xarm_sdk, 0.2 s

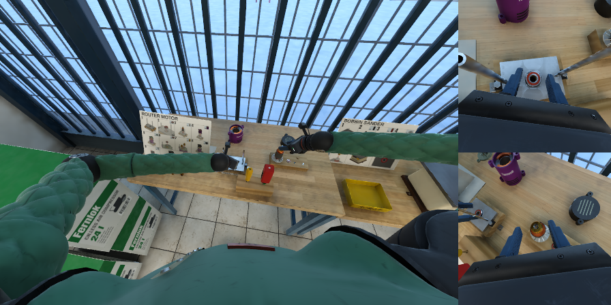R 616 -386 171, 58 31 -75, 47 -88 0, 54. L 629 -106 72, 52 -39 -76, -61 -79 -1, 48. Base. Head -8 52. Camera 135 -16 799, 60 -8 -79, -14 -99 0
right.set_servo_cartesian([616.2, -386.0, 170.7, -179.8, -41.2, 28.0])
right.set_gripper_position(415)
left.set_servo_cartesian([629.0, -106.0, 72.0, -179.4, -40.9, -38.0])
left.set_gripper_position(372)
base.move(0.0, 0.0, 0.0)
head.move(-8.1, 52.0)

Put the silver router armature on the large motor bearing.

right.set_servo_cartesian([626.6, -381.1, 148.0, -179.8, -41.2, 27.9])
left.set_servo_cartesian([632.5, -105.2, 112.4, -179.4, -40.8, -37.0])
base.move(0.0, -0.1, 0.0)
